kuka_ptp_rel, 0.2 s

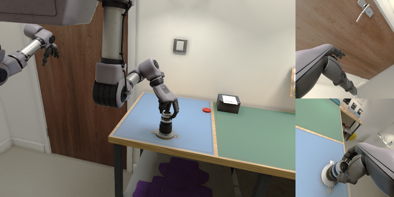R joints -16 -1 106 -35 -106 111, 251 -373 115, 1 0 -100, -45 -90 0, 46, tips 15 15 125, 23 76 125, 5 75 125, -12 42 56, -28 40 50. L joints -13 8 128 -11 -68 2, 419 353 252, 17 30 -94, -98 -2 -18, 96, tips 15 12 123, 26 -105 124, 5 -106 125, -16 -106 122, -40 -102 103. Torso joints 699. Base. Camera -575 -470 544, 89 21 -40, 25 -97 5

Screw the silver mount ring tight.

R: PTP_REL {A1 -3.46, A2 -0.74, A3 2.29, A4 -2.52, A5 7.64, A6 -9.00}
R: GRIP(46.9)
R: SET_thumb({thumb_x -0.1, thumb_y -1.3, thumb_z 0.1})
L: PTP_REL {A1 -0.11, A2 0.03, A3 0.05, A4 0.00, A5 0.02, A6 0.03}
